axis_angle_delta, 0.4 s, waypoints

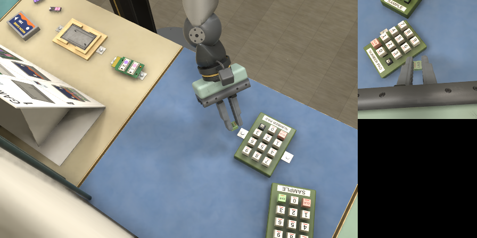R 532 -374 81, 54 -35 -77, -53 -85 1, 14. Base. Camera 673 -671 822, -31 29 -90, 83 54 -11

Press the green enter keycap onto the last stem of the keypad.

position: 4.2 3.6 -0.1; rotation: 0.01 -0.01 1.00 24.1; gripper: 0.0
base: 0.0 0.0 0.0
